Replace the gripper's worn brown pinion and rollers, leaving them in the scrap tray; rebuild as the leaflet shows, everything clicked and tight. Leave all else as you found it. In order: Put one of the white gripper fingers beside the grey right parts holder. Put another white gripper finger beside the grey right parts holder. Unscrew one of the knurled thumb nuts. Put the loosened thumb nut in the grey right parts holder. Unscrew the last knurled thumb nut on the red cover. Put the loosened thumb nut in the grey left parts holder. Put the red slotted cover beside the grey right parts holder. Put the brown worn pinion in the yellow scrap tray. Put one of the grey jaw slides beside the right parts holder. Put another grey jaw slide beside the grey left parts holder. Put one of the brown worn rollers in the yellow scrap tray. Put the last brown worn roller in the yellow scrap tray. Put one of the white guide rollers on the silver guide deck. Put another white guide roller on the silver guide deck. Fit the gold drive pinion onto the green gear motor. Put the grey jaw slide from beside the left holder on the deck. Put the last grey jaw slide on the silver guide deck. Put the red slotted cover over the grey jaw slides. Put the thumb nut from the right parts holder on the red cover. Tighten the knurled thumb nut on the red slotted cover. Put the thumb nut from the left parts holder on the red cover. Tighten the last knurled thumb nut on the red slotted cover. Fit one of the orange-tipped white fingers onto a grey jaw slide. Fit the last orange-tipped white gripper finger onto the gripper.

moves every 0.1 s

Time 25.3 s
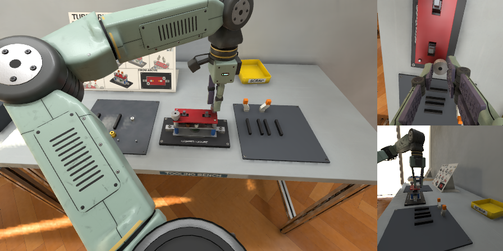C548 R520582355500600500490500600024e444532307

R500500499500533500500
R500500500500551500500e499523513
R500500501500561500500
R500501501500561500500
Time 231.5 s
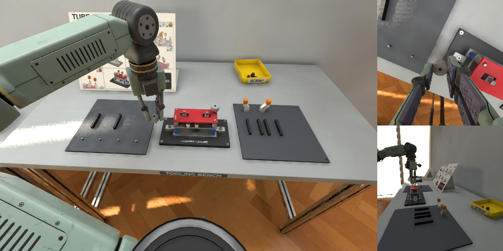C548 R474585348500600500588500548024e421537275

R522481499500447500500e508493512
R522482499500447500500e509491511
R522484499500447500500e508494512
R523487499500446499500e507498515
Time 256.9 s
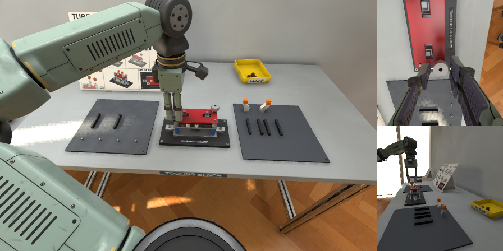C548 R490582347500600500491500400033e426536285

R499499500500439500500e499501500
R500500500500439500500e499503501
R500501500500439500500e499502500
R500500499500440500500e499503501
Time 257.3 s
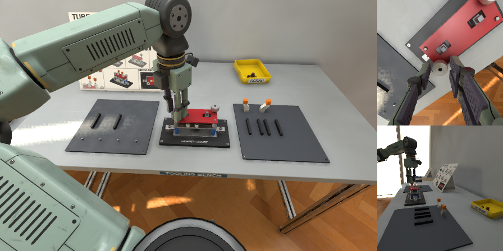C548 R490582347500600500579500438033e425536285

R499500500500439500500e500498498
R500500500500438500500e501497499
R500499500500438500500e500501501
R500500499500438500500e500502501
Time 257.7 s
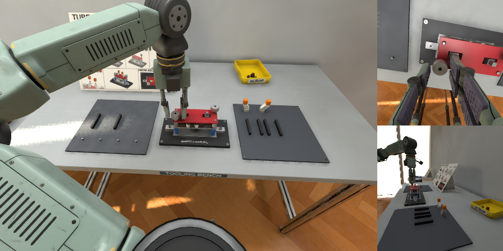C548 R489582347500600500597500523033e425536285

R500500499500438500500e500500500
R500500499500440500500e501499500
R501500500500439500500e501497499
R500500500500438500500e501500501
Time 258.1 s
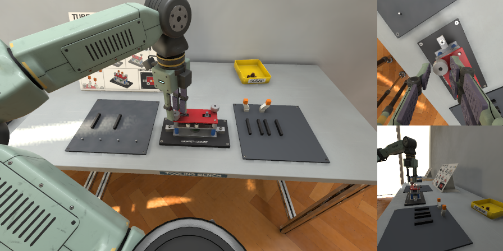C548 R490582346500600500554500584033e425535284

R500499500500438500500e501499501
R501500500500443500500e501498500
R500500500500463500500
R500500500500486500500
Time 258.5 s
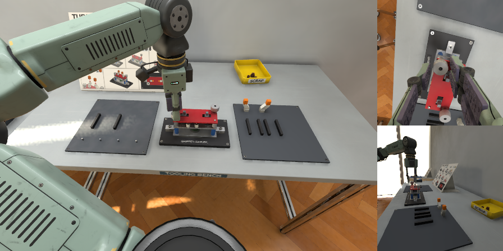C548 R490582346500600500480500598033e426534284

R500500500
hold
R500500500500501500484
R500500500500506500500
R500500500500513500500
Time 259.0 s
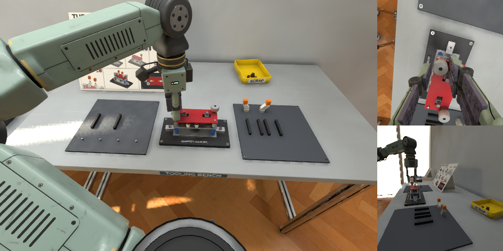C548 R490582347500600500481500598030e426534284

R500500500499525500500
R500500500499536500500e495520510
R500500500500542500500
R500500500500543499500
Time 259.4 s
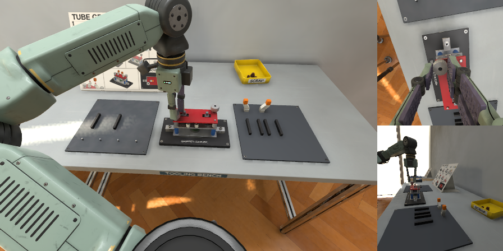C548 R490582347500600500529500596024e424541288

R500500500500544500490e498508503
R500500500500543500500e499503501
R500500500500543500500e499502500
R500500500500543500500e500499499
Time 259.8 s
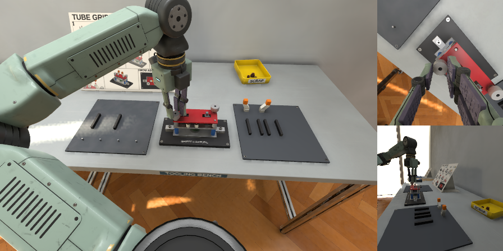C548 R489582347500600500579500561024e424544289

R500500500500544500500
R500500500500543500500e500500500
R500500500500544500500e500500500
R500500500500543500500e500498499
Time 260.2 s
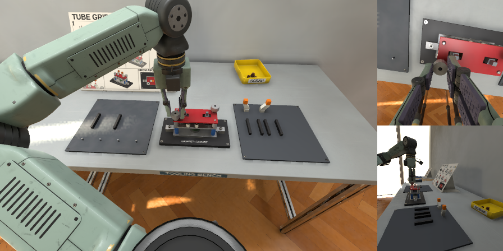C548 R489582347500600500600500502024e424544289

R500500500500543500500e500500500
R500500500500544500500e500503502
R500500500500543500500e500500500
R500500500500543500500e500499499
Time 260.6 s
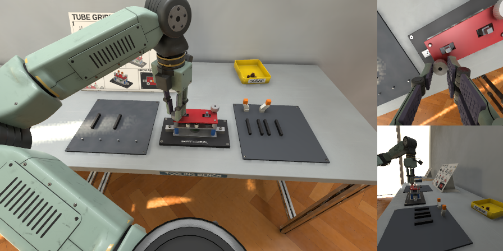C548 R489582347500600500582500443024e424545289

R500500500500544500500e501495498
R500500500500544500500
R500500500500544500500e501498500
R500500500500543500500e501499500
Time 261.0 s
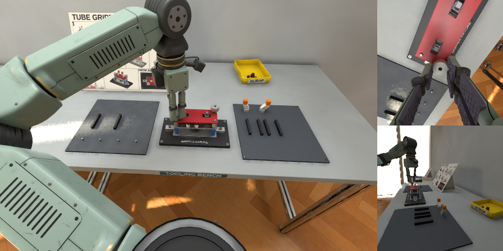C548 R490582347500600500533500406024e424544289

R500500500500543500500e501500501
R500500500500543500500e501499501
R500500500500543500500
R500500500500543500500e501498500
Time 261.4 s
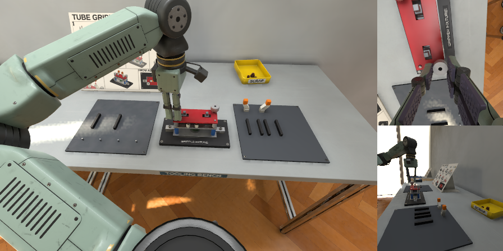C548 R490582347500600500479500402024e424545289

R501500500500543500500e501500501
R501500500500541500500e501499501
R500500500500490500500e500498499
R500500500500473500500
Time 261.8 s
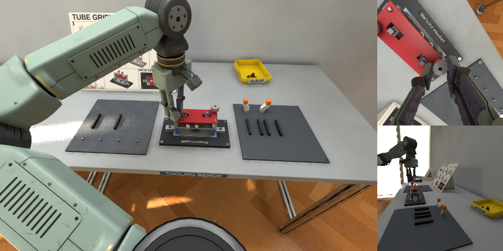C548 R490582347500600500439500421024e424544289

hold
hold
hold
R500500500500508500500
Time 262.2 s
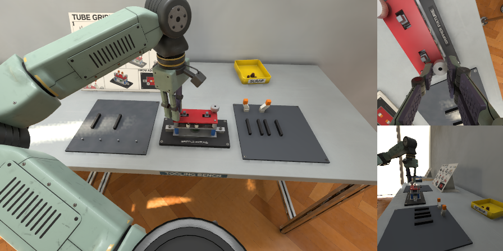C548 R490582347500600500450500413024e424544289

R500500500500516500500
R500500500500520500500e500497498
R500500500500519500500e501491495
R500500500500513500500
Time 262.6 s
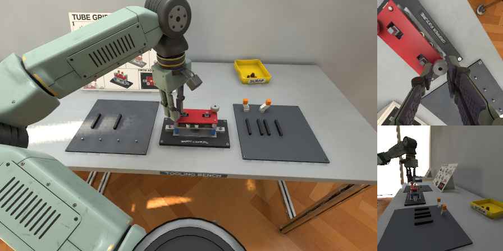C548 R490582347500600500430500429024e424543289

R500500500500506500500
hold
hold
R500500500500501500510
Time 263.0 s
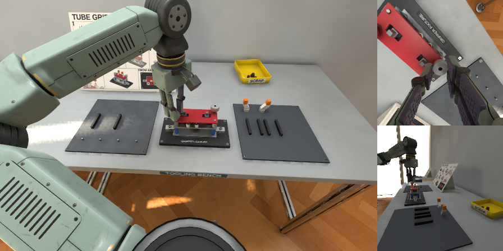C548 R490582347500600500429500430024e424543289

R500500500500501500509
hold
hold
R500498500
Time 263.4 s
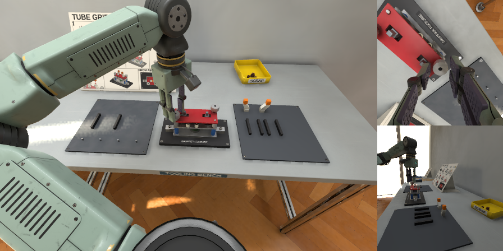C548 R490582347500600500428500431033e424543289

R500492500
R504486502500499500500
R518485509500494500500
R534489516500489500500
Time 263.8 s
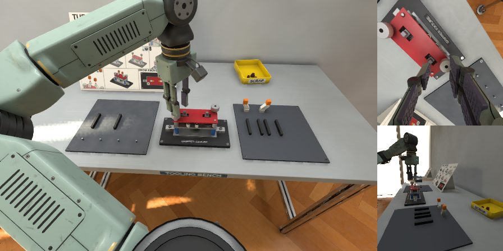C547 R493578348501600500430500428033e427540291

R546496523500485500500
R551501526500482500500
R553503527501481500500e539495541
R554504527501482500500e541502541
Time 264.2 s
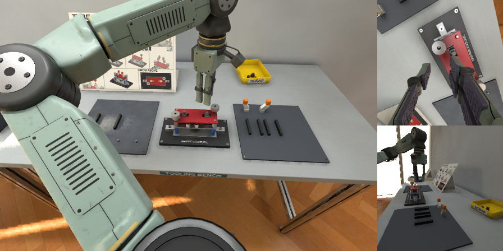C548 R516577360500600500453500412033e442534307

R554507526500482500500
R554510527501482500500
R553514526501482499500
R551518525501483499500
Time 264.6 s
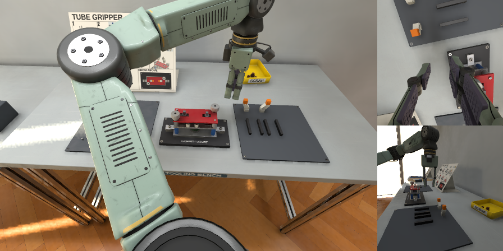C548 R538581370500600499477499403033e461534321

R547519524501484499500
R541519521501486500500
R527518514501491500500
R514515507501495500500
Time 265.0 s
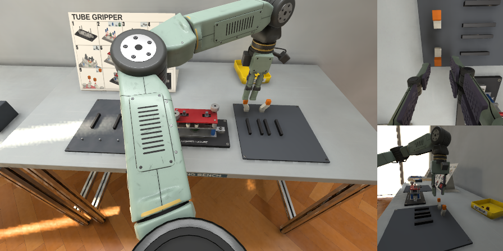C548 R552589378499600499493499400033e477537328

R504509503
R501504501
R500501501501500499500
hold
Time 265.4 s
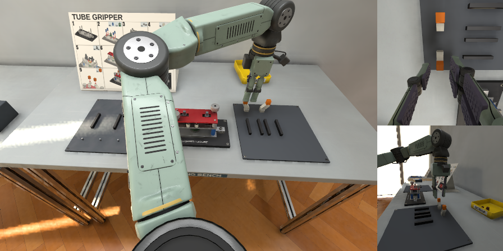C548 R553591378500600500494500400033e478538329

hold
R500506500
R500512500500499500500
R500518500
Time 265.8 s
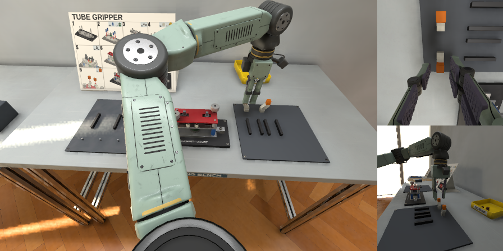C548 R553593378500600500495500400033e477539329

R500521500
R500519500
R500514500
R500507500
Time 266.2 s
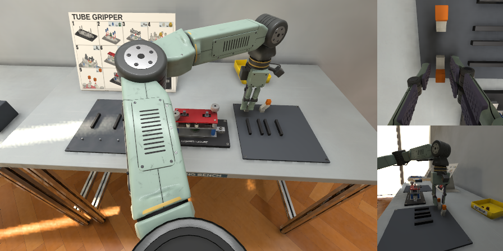C548 R553600378500600500495500400033e476543330

hold
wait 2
R500500500500500500467
hold
hold
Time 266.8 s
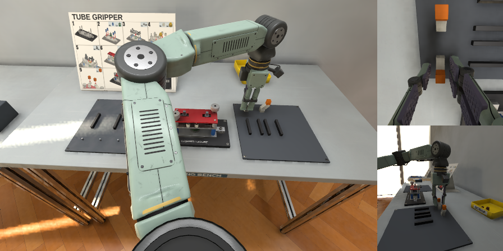C548 R553601378500600500495500400029e476543331

hold
hold
hold
hold
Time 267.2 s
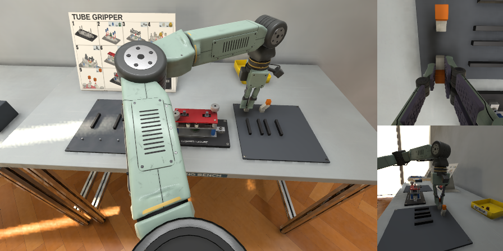C548 R553601378500600500495500400014e476543331

hold
hold
hold
R500496500
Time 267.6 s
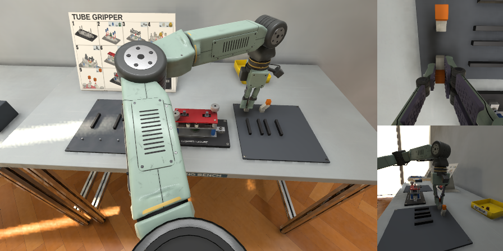C548 R553601378500600500495500400013e476543331

R500490500
R495481497
R487474491
R475468483e476491489
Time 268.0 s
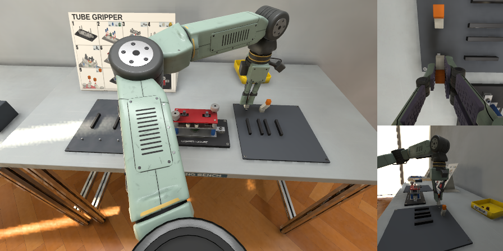C548 R552596377500600500495500400013e474539328

R466465477e467495486
R460463474
R458462473
R457466471
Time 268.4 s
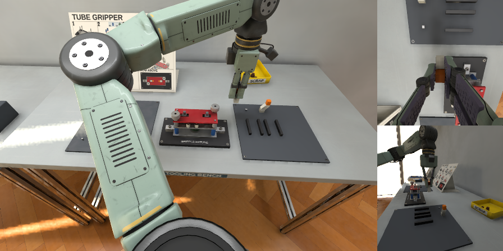C548 R535579366501600501495501400013e459535320

R454477469
R452488468
R455497470
R466505478
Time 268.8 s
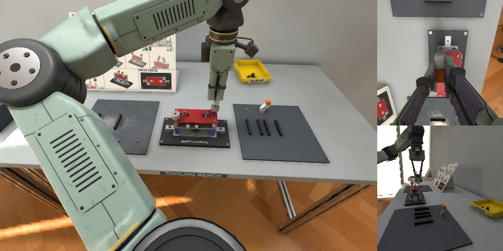C548 R517573354501600501495501400013e442534306

R481512488
R493512495
R499507499
hold
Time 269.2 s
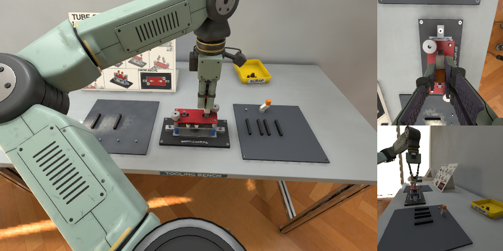C548 R512576350500600500495500400013e437536303

R500500500500501500500
hold
hold
hold
R499501500500500498500
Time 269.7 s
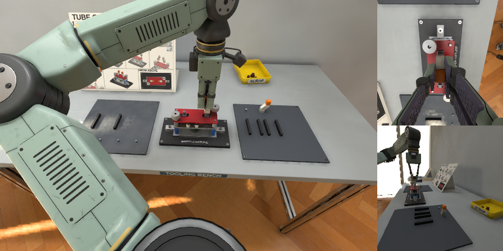C548 R512576351500600500494500400013e437536303

R499503500
R499505500
R500505500
R500506500
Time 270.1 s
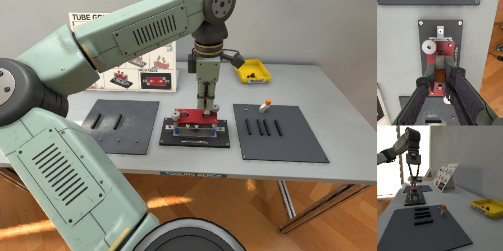C547 R511577351502600500494501400013e436538303

R499507500
R499509500
R499511500
R500501501500500500500
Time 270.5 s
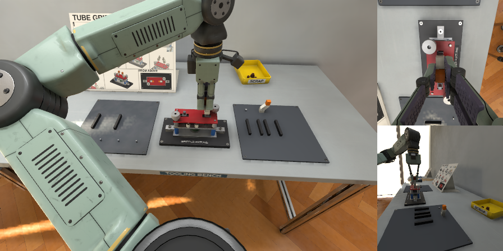C547 R511578351503600501494501400013e436538303

hold
hold
R500501499
hold
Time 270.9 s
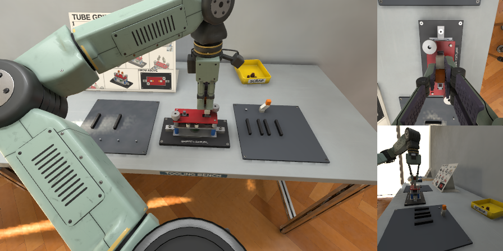C548 R511578351503600501494501400013e436538303

hold
R500497500499500501500
R500495500
hold
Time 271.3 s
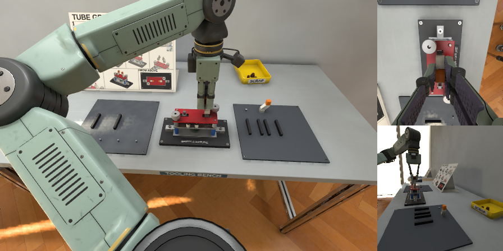C548 R511577351502600500494500400013e436537303

hold
hold
hold
R500501500500499499500
R499502500
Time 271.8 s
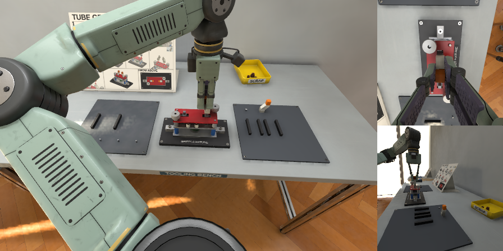C548 R511577351502600500495500400013e436537303

R499503500
R500504500
R501505500
R500506500
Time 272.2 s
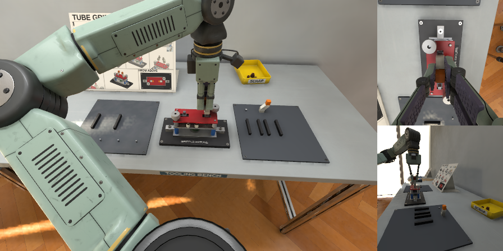C547 R511578351503600500495500400013e436538303

R500508500
R500506500
R500505500
R500505500
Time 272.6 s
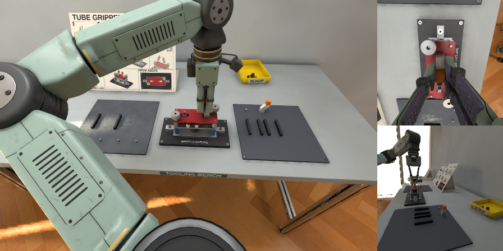C547 R511580351503600500495500400013e435539303

R500507500500500500500
R500508500
R500510500
R500512500
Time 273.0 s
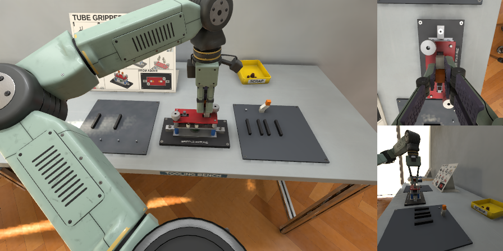C547 R511580351503600501495501400013e435540303

R500501501500500500500
hold
hold
hold
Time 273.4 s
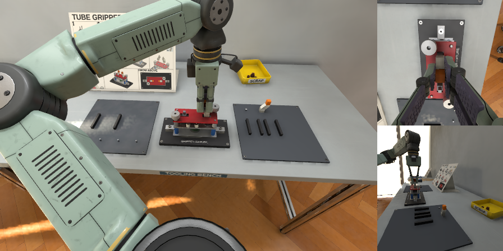C547 R511580351503600501495501400013e435539303

hold
hold
R500501500499500500517
hold
hold
